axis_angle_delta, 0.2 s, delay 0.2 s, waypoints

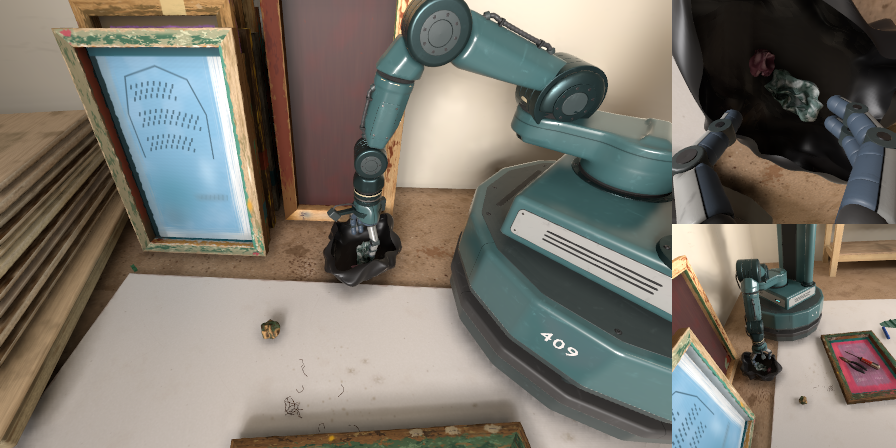R 407 238 90, 0 0 -100, 94 -35 0, 69, tips 0 -42 122, 10 41 123, -10 41 123. Camera 42 639 622, 57 -49 -66, -66 -75 -1

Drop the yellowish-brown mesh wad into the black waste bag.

position: -0.1 0.9 1.9; rotation: 0.86 0.51 0.02 0.3; gripper: 8.4; thumb: 0.0 -1.1 0.0; index: 0.0 1.1 0.0; middle: 0.0 1.1 0.0
